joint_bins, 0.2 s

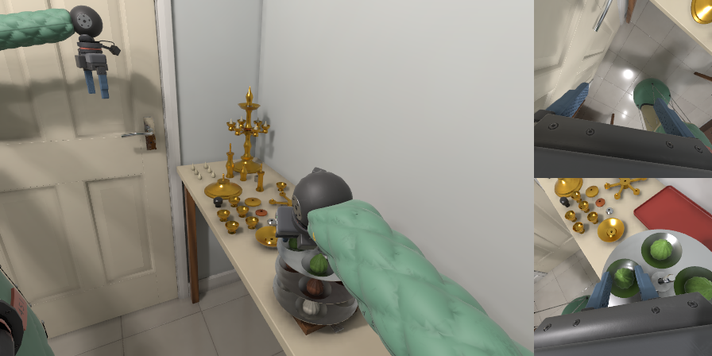R joints 125 75 -109 136 -85 55 18, 596 -245 163, 45 46 -77, 71 -70 0, 39. L joints 13 117 11 110 124 -102 24, 512 558 358, 0 0 -100, 0 -100 0, 110. Torso joints 494. Base. Camera 161 -530 521, 69 60 -40, 68 -73 6

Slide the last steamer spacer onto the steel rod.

129 129 129 128 130 130 127 91 128 128 128 128 128 128 128 255 128 128 128 128
